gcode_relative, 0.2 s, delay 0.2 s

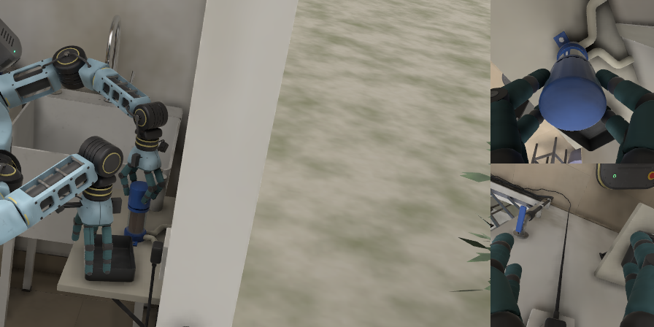R 242 -403 1046, 0 0 -100, 0 100 0, 112, tips 19 -66 131, 19 66 131, -19 66 131, -19 -66 131. L 461 -45 986, 0 0 -100, 58 -82 0, 43, tips 19 30 130, 19 -29 131, -19 -28 131, -19 29 131. Base. Camera -143 -1748 1913, 43 81 -40, 90 -39 17

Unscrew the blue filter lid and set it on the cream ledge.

T2 G91 G1 X0.2 Y-0.5 Z1.3 A-0.1 B0.1 C23.8 S28.2
